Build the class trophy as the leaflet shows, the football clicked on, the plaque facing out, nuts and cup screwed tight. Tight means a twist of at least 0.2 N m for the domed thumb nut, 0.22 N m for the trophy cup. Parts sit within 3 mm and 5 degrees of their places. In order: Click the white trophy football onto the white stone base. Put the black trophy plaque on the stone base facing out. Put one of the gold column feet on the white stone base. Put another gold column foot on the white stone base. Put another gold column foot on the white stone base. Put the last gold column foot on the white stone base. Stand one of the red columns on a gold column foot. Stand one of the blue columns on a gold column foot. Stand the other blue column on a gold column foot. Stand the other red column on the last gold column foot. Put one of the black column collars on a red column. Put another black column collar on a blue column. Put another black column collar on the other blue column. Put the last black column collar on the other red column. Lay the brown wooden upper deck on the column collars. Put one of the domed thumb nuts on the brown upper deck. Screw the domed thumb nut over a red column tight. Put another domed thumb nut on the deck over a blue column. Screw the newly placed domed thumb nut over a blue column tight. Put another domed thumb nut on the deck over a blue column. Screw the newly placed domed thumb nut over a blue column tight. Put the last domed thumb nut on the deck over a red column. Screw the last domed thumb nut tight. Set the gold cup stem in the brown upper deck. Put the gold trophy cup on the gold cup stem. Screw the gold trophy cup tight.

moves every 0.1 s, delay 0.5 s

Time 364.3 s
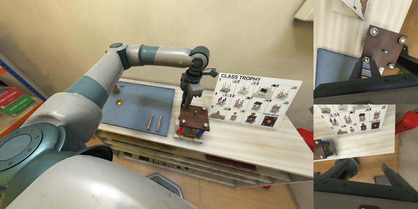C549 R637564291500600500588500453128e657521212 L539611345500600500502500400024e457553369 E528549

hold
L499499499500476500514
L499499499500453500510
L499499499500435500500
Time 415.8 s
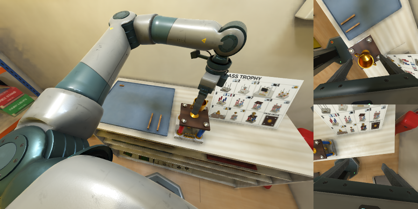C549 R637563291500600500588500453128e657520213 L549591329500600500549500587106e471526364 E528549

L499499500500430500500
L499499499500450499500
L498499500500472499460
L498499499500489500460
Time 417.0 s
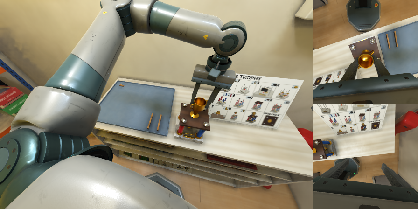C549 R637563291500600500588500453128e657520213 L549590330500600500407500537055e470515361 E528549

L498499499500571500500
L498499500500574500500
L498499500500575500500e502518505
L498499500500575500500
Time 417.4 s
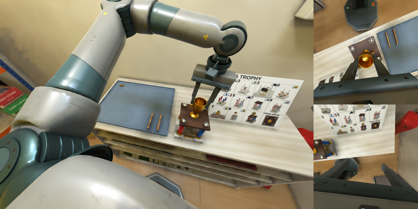C549 R637563291500600500588500453128e657520212 L549590330500600500414500550055e470515361 E528549

L499499500500575500500
L499499500500575500500
L499499500500576500500e503516503
L499500500500576500500
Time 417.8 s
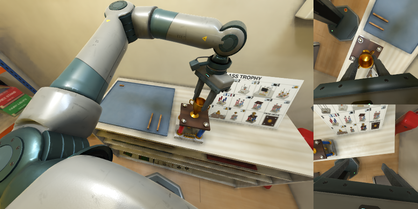C549 R637563291500600500588500453128e657520212 L549590329500600500484500599055e471522363 E528549

L499500500500576500500
L499500500500575500500
L499500500500575500500e503514502
L499500500500575500500
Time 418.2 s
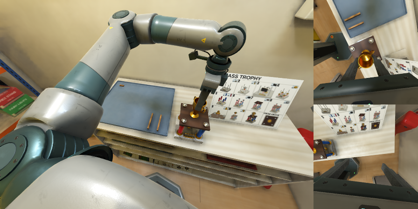C549 R637563291500600500588500453128e657520213 L549591330500600500554500584055e471526364 E528549

L499500500500575500500
L499500500500575500500
L499500500500576500500
L499500500500576500500e503512501
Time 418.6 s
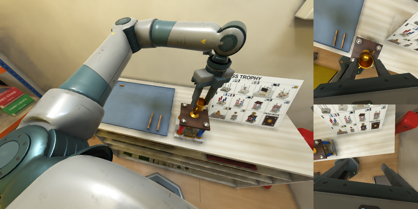C549 R637563291500600500588500453128e657520213 L549591330500600500599500516055e472531365 E528549

L499500500500576500500
L499500500500575500500
L499500500500570500500
L499500500500550499500
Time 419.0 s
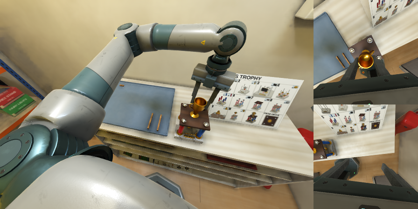C549 R637563291500600500588500453128e657520213 L549591330500600500571500430055e473536365 E528549

hold
hold
hold
hold
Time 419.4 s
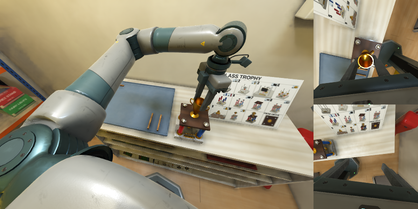C549 R637563291500600500588500453128e657520213 L549591330500600500506500400055e474539366 E528549

L499500500500500500540
L499500500500500500540
L499499499500500500537
hold
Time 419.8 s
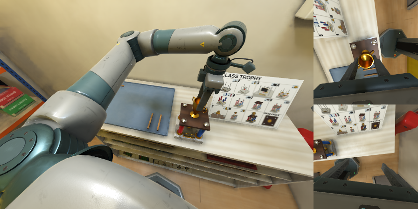C549 R637563291500600500588500453128e657520213 L549591330500600500473500404055e474541366 E528549

hold
L499499499500486499500
L499500499500463499500e498495500
L499500500500443500500
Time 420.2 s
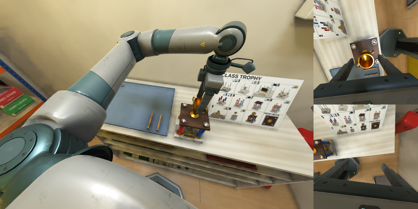C549 R637563291500600500588500453128e657520213 L549591330500600500472500404107e474541365 E528549

L498499499500432500500
L498498499500428500500
L498498499500426500500e498488499
L499499500500426500500
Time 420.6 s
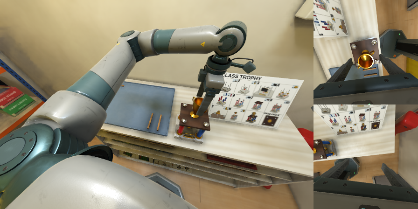C549 R637563291500600500588500453128e657520213 L549591330500600500479500402106e474541366 E528549

L499499500500426499500
L499499500500426499500
L498499499500425499500e498487498
L498499500500425500500
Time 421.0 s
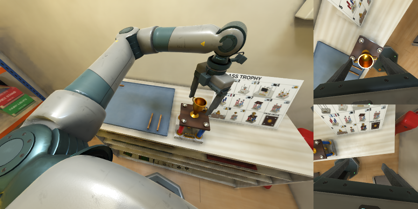C549 R637563291500600500588500453128e657520213 L549591329500600500550500413106e474538365 E528549

L498499499500425500500
L499499500499426499500
L499499500500426499500e497487498
L498499500500426499500
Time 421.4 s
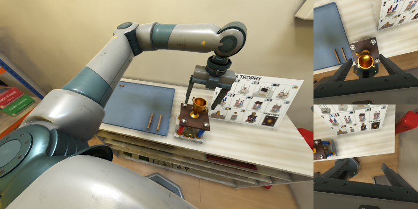C549 R637563291500600500588500453128e657520212 L549591330500600500598500478106e473534365 E528549

L498499499500426500500
L498499499500426500500e497484497
L499499499500426499500
L499499500500425499500
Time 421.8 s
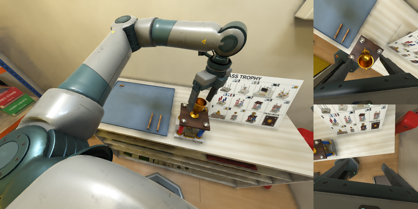C549 R637563291500600500588500453128e657520213 L549591330500600500582500557106e472530364 E528549

L499499499500425499500
L498499500500426500500e499483495
L499499499500426500500
L499499500500426500500
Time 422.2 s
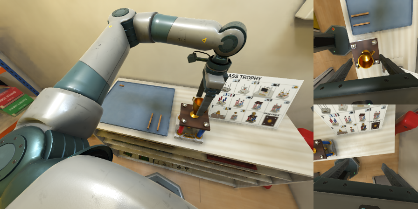C549 R637563291500600500588500453128e657520213 L549591330500600500513500599106e471525364 E528549

L499499499500426499500
L498499500500426499500e499481493
L498499499500426500500
L498499499500425500500
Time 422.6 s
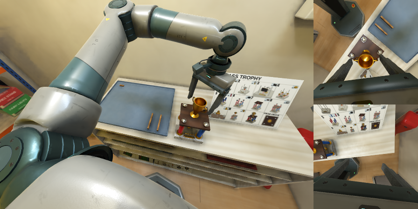C549 R637563291500600500588500453128e657520212 L549591330500600500436500577106e471519362 E528549

L499499500500425500500
L499499500500440500500
L499499500500462500460
L498499499500483500460
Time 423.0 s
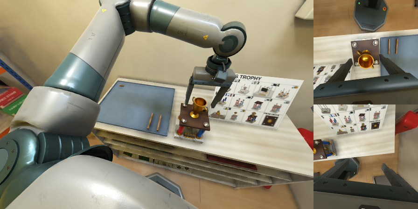C549 R637563291500600500588500453128e657520212 L549591330500600500400500505106e470513360 E528549

L498499499500494500460
L498499499500499499460
L499499500500500499460
L499499500500500500490
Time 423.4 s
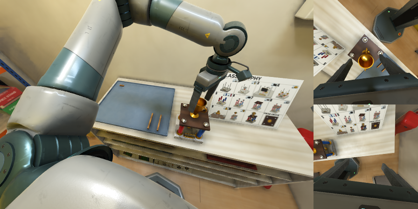C549 R637563291500600500588500453128e657520213 L549591330500600500424500435106e470506357 E528549

L499499500500500500490
L499499500500514500490
L499499500500537500500
L499499500500557500500e500517508
